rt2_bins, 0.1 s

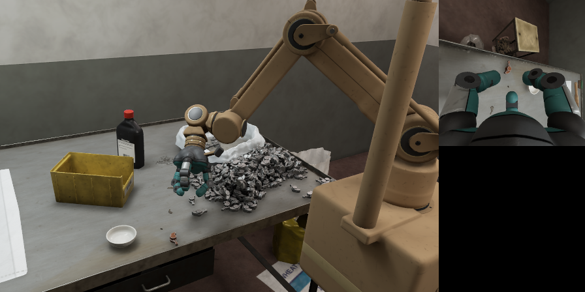R 348 456 123, -62 44 -64, 35 90 27, 41, tips 0 -32 118, 26 15 118, -26 15 118. Camera -459 860 680, 77 -47 -42, -50 -86 5

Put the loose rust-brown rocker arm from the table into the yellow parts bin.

0 128 135 118 135 128 140 162 128 128 128 128 128 128 128 128 128
